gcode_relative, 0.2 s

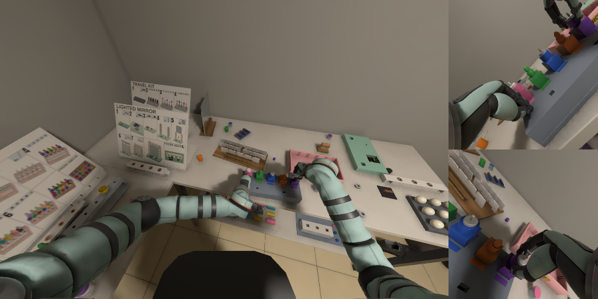R 460 -327 94, 0 1 -100, 96 -28 0, 20, tips 12 22 104, 20 55 105, 5 55 104. L 445 -100 54, 37 -9 -92, -90 23 -38, 0, tips 12 -41 103, 20 -40 105, 5 -43 105. Base. Head 0 45. Camera 91 -2 673, 68 0 -73, 0 -100 0

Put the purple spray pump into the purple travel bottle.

T1 G91 G1 X0.0 Y0.0 Z0.0 A0.0 B-0.1 C-17.5 S5.9
